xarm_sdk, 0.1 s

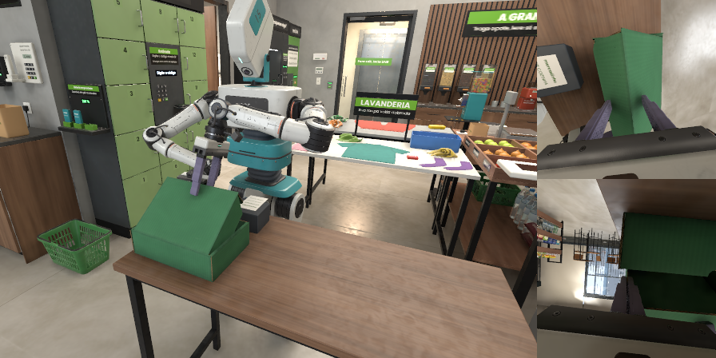R 514 -70 120, 99 6 -15, -5 100 5, 3. L 489 64 183, 29 -11 -95, 96 10 28, 70. Base. Camera 1123 663 558, -81 -46 -36, -50 87 2
right.set_servo_cartesian([514.1, -70.3, 120.1, 161.9, 80.6, 165.2])
right.set_gripper_position(18)
left.set_servo_cartesian([488.9, 63.7, 183.5, 163.8, 7.7, 93.9])
left.set_gripper_position(466)
base.move(0.0, 0.0, 0.0)

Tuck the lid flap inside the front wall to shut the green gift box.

right.set_servo_cartesian([513.0, -72.0, 120.5, 159.0, 80.5, 162.8])
right.set_gripper_position(110)
left.set_servo_cartesian([491.9, 64.3, 179.6, 163.6, 7.9, 94.1])
left.set_gripper_position(456)
base.move(0.1, 0.0, 0.0)
